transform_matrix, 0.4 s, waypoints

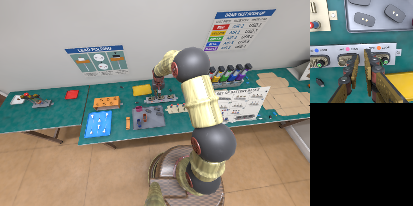R 605 175 111, 1 1 -100, -13 99 0, 12. Base. Camera 46 196 930, 51 0 -86, 1 -100 0
matrix: -0.991 -0.130 0.008 0.605 -0.130 0.991 0.005 0.175 -0.008 0.004 -1.000 0.111; gripper: 0.012
base: 0.000 0.000 0.000

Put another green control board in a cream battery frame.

matrix: -0.991 -0.130 0.002 0.534 -0.130 0.991 0.001 0.027 -0.002 0.001 -1.000 0.111
